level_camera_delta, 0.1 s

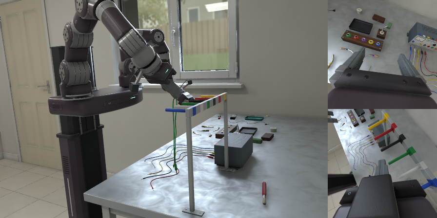R 33 112 913, 53 71 45, 65 0 -76, 0. L 178 283 1513, 72 61 -32, -38 -3 -92, 94. Base. Camera 1243, -1 18 98, 100 6 0

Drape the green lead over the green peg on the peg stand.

R500500500 L500500500 B500500500
